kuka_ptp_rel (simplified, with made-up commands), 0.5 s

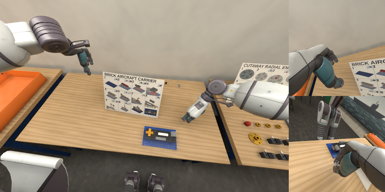R joints 84 64 -96 112 -69 67 86, 450 -252 103, 0 1 -100, -64 77 1, 10, tips 21 44 153, 30 73 155, 6 74 154. L joints 121 79 -108 129 55 -75 76, 588 386 350, 0 0 -100, -93 -36 0, 69, tips 21 -13 153, 30 -103 155, 6 -102 154. Torso joints 528. Base. Camera 150 9 734, 58 7 -81, 12 -99 0

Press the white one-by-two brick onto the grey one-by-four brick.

R: PTP_REL {A1 1.63, A2 -7.16, A3 -2.92, A4 8.41, A5 -4.63, A6 5.18, A7 -0.21}
R: GRIP(0.0)
L: PTP_REL {A1 -0.14, A2 -0.06, A3 -0.11, A4 -0.07, A5 -0.07, A6 0.09, A7 0.05}
L: GRIP(68.3)
